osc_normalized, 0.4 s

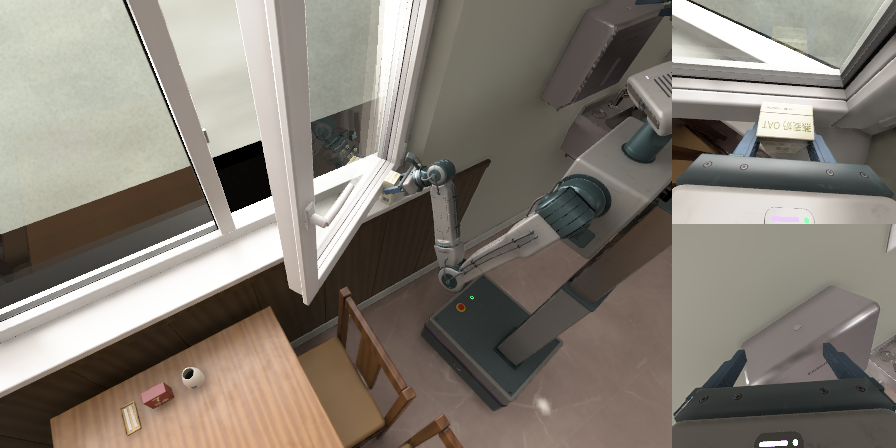R 324 -465 1556, 85 -29 -44, -45 -82 -34, 110. L 554 346 1086, 67 26 -69, 36 -93 0, 57. Camera -18 1076 2074, 46 -38 -80, -62 -78 2

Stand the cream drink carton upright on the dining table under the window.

[0.001, -0.002, -0.001, 0.000, 0.000, 0.000, -1.00, -0.174, 0.126, 0.152, -0.021, -0.019, -0.013, 0.00]
